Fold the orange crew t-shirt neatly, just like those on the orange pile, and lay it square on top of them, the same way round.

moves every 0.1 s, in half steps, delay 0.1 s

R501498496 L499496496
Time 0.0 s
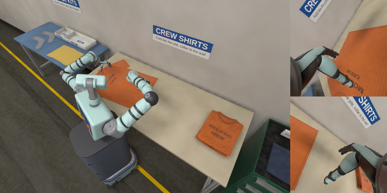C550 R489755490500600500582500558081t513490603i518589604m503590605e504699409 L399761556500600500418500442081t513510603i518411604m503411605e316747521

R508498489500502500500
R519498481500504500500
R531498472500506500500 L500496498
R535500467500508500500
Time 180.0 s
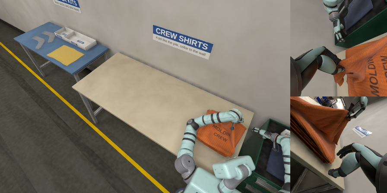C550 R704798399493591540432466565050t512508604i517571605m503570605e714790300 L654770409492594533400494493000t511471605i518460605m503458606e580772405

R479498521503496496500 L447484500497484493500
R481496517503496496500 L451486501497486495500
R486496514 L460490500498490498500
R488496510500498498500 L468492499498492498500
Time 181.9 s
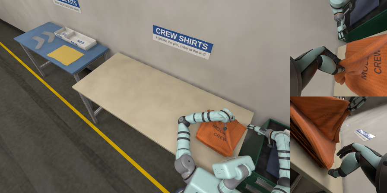C550 R699798406493591542428467561048t512509604i517570605m503570605e709789307 L640767410493595530402500479000t511471605i518460605m503458606e564768409

R492518515507492505500t500499500m500499500
R492522515507492505500m500499500
R492526515506492503500
R494526515506494503500
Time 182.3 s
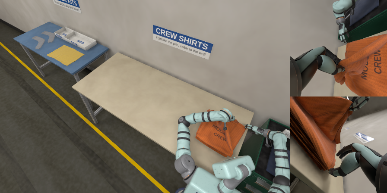C550 R697803410487588545426461555045t512511604i517568605m503569605e706792311 L640767410493595530402499479000t511471605i518460605m503458606e564768409

R494526513506494503500
R495526509504494503500
R497524508502496502500
R497518504502496502500
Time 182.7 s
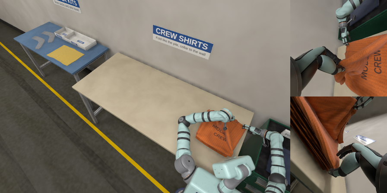C550 R696810413483586547424458550046t512510604i517568605m503569605e702794315 L640767410493595530402500479000t511471605i518460605m503458606e564768409

R496514499
R498506498
R498500498
hold
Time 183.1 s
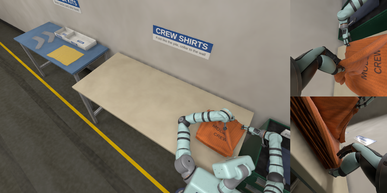C550 R696813414481586548424457548046t512510604i517568605m503569605e700795316 L640767410493595530402500479000t511471605i518460605m503458606e564768409

hold
R498496500t500503500i500497500m500498500 L500496498
R495496503t500506500i500495500m500495500
Ri500495500
Rt500504500i500495500m500495500
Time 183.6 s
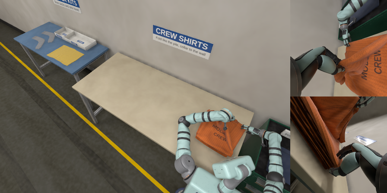C550 R696813415481586548424457548039t513514604i518565605m503566605e699794317 L640767410493595530402500479000t511471605i518460605m503458606e564768409

R498498498t500504500i500495500m500496500
R498498500i500495500m500496500
Rt500503500i500495500m500496500
Rt500503500i500495500m500496500
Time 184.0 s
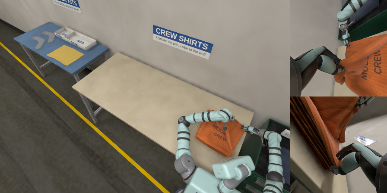C550 R695813415481586548424457548032t513518604i518563606m503561605e699794317 L640767410493595530402500479000t511471605i518460605m503458606e564768409

R498498498t500503500i500494500m500496500
Rt500503500i500493499m500495500
R500500500t500503500i500493499m500495500
R500500500t500504500i500497499m500495500
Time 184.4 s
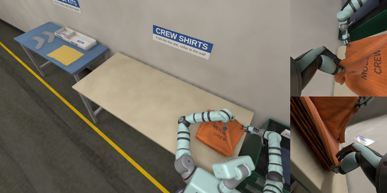C550 R695813416481586548424457548025t513521604i518561606m503556605e699794317 L640767410493595530402500479000t511471605i518460605m503458606e564768409

Rm500495500
R500500498t500504500m500495500
R498500498i500499500m500494500
Rt500504500m500499499
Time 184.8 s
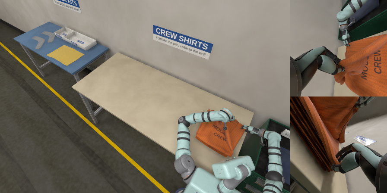C550 R695812416481586548424456548019t513524604i518560605m503553606e699794318 L640767410493595530402500479000t511471605i518460605m503458606e565768409

Rt500504500
R500502498500500500500t500504500
Rt500505500
Rt500505500m500499500
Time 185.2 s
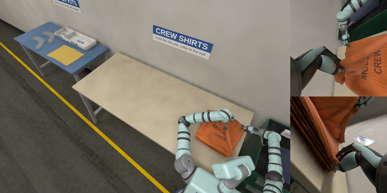C550 R695813416481586548424456548017t513528605i518560605m503554605e699794318 L640767410493595530402500479000t511471605i518460605m503458606e565768409

Rt499505500
Rt499506500
Rt499506500
Rt500507500
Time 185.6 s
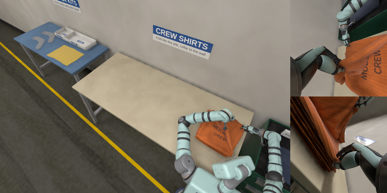C550 R695813416481586548424456548013t513532605i518560605m503554606e699794318 L640767410493595530402500479000t511471605i518460605m503458606e565768409

Rt500508499
Rt501511496i499495499m501496499
R499494496498502498500t502523491i499485497m501491497
R499486494497506495500t503531484i499478493m501487495
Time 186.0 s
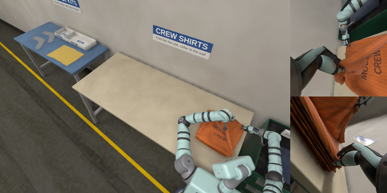C550 R695812416481586548424456548007t513538605i518559605m503554606e699794318 L640767410493595530402500479000t511471605i518460605m503458606e565768409

R499480492497508495500t503530483i499479492m500485494
R499472492497508495500
R500466490495510495500
R498466490495512495500
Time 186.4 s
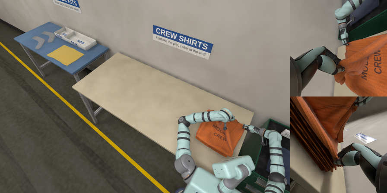C550 R695808415487588546425461554002t512540604i516556605m502553606e701794316 L640767410493595530402500479000t511471605i518460605m503458606e564768409

R500466490495512495500i501481493
R500464490495512495500
R500466490495510495500
R499470492495510495500t505530483
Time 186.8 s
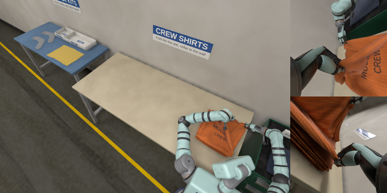C550 R695801413495590543429466562002t512540604i516556605m502553606e705791313 L640767410493595530402500479000t511471605i518460605m503458606e564768409

R499474492497508495500
R499476494497506495500
R499484496498504498500
R499492496
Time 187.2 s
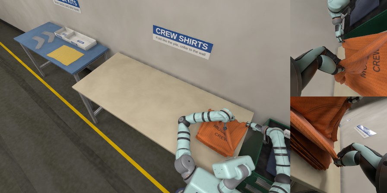C550 R695796412500591540432471567002t512540604i516555605m502553606e707787312 L640767410493595530402500479000t511471605i518460605m503458606e564768409

hold
hold
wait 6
R499488496e495486503 L497488495e496490497
R499474496e488472502 L497474495e481460493
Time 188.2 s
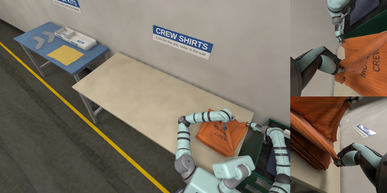C550 R695796412500591541432470567002t512540604i516555605m502553606e707787312 L640767410493595530402500479000t511471605i518460605m503458606e564768409

R497458495e477460505 L497460493502500498500e474436488
R497450493e473452504 L495452493e474430484
R497444493500500498500e473446506 L497444493e480428483
R498448498e471446506 L498448498e486436484
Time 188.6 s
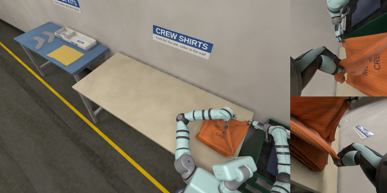C550 R695788412500591541432470567002t512540604i516555605m502553606e704778312 L640759409494595531402500479000t511471605i518460605m503458606e559755406

R500458498e473450506 L500458500e490448484
R500462498e473452504 L500464500e494456487
R500462498e473452504 L500462498e494458487
R500462498e473452504 L499462496e496458487
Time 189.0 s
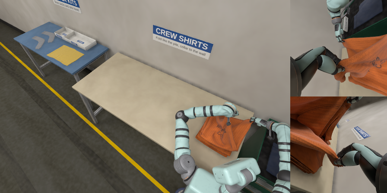C550 R695778412501591541432471567002t512540604i516555605m502553606e699767312 L640749409494595530402500479000t511471605i518460605m503458606e556741403

R498464498e475452506 L499464496e496460487
R499466496e475454504 L500466498e498462488
R499464496e473452506 L500464498e498462488
R500462498500502500500e472446508 L500462498e498460488
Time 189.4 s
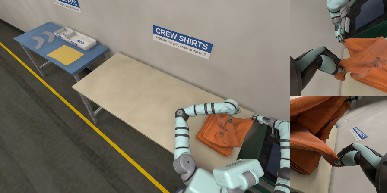C550 R695770412501591541432471567002t512540604i516555605m502553606e694757312 L640741409494595530402500479000t511471605i518460605m503458606e554731400

R498462498e471444508 L500462498e500460488
R499462496e468440509 L500462498e500458488
R499464496e466434511 L500462500e498454488
R499470496e464430513 L500468500e498456488
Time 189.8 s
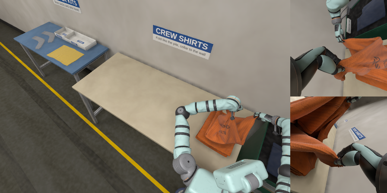C550 R695762412501591541432470567002t512540604i516555605m502553606e688745313 L640733409494595531402500479000t511471605i518460605m503458606e553721397

R499480496e470442514 L500480498498500500500e499470492
R499492496498500500500e480468511 L500492498e503486496
R498498498e491488509 L500498500
Re495494503
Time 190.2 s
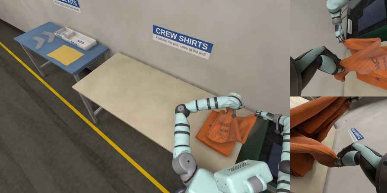C550 R695759412500592540432471567002t512540604i516555605m502553606e682734315 L640729410494595530402500479000t511471605i518460605m503458606e552713395

hold
hold
hold
hold
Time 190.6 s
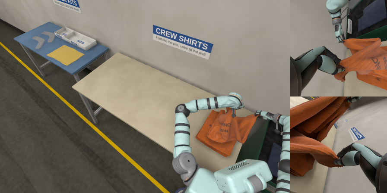C550 R696759413501592540432471568002t512540604i516555605m502553606e682734316 L640730410494595529402500479000t511471605i518460605m503458606e552713395

hold
hold
hold
L501496496
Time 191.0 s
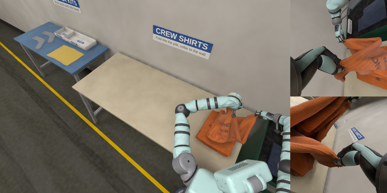C550 R696759413501592540432471568002t512540604i516555605m502553606e682734316 L640729410494595530402500479000t511471605i518460605m503458606e552713395

hold
hold
hold
hold
